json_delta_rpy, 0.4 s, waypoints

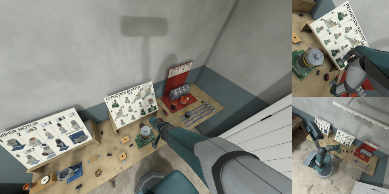R 160 444 341, 26 3 -97, -10 99 0, 41, tips 15 8 117, 15 85 118, 7 43 74. Base. Head 62 50. Camera -24 241 961, 30 57 -77, 88 -47 0

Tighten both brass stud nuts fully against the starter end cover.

{"done": true}
